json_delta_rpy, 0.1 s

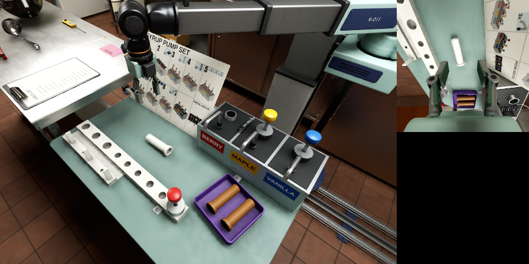R -464 -719 201, -1 0 -100, 14 99 0, 54. Base. Camera 5 -1039 634, -41 52 -75, 77 64 2

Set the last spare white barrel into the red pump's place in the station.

{"arm": {"position": {"x": 4.2, "y": -3.7, "z": -7.0}, "rotation": {"roll": 0.5, "pitch": 0.4, "yaw": -9.5}}}
